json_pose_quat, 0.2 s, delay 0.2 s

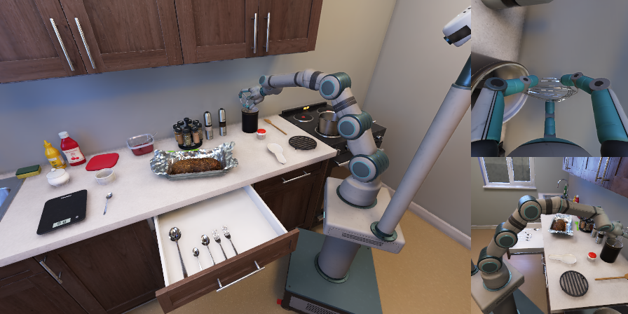R 745 -510 372, 80 -36 -48, 21 -58 79, 55, tips 0 -35 176, 31 18 177, -35 21 177. Camera 284 880 865, 30 -78 -55, -94 -35 -2
{"arm": {"position": [0.745, -0.510, 0.372], "rotation": [0.355, 0.810, 0.291, 0.366], "gripper": 0.055, "thumb": [0.000, -0.035, 0.176], "index": [0.031, 0.018, 0.177], "middle": [-0.035, 0.021, 0.177]}}

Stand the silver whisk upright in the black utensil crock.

{"arm": {"position": [0.745, -0.510, 0.376], "rotation": [0.355, 0.809, 0.291, 0.366], "gripper": 0.066, "thumb": [0.000, -0.045, 0.177], "index": [0.040, 0.023, 0.178], "middle": [-0.042, 0.025, 0.178]}}
